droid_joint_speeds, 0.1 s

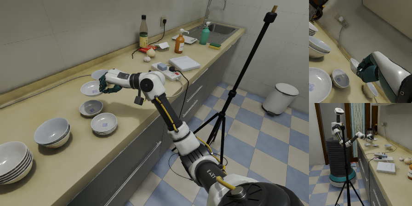R joints 32 28 108 68 -60 -32, 620 -218 1000, 56 37 -74, 51 55 66, 0, tips 15 41 123, 21 54 126, 1 52 124, -13 53 122, -28 51 109. Torso joints 277. Base. Head -38 37. Camera 105 -58 1383, 57 -49 -66, -61 -79 5

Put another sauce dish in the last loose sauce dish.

[0.17, -0.09, -0.57, 0.68, -0.14, -0.83, 1.00, 0.000, 0.000, 0.000, 0.000, 0.000, 0.000, 0.002, -0.003, -0.016, 0.000, 0.000, 0.000, 0.000, 0.000, 0.000, 0.000, 0.000, 0.000, 0.00, 0.00, 0.00]
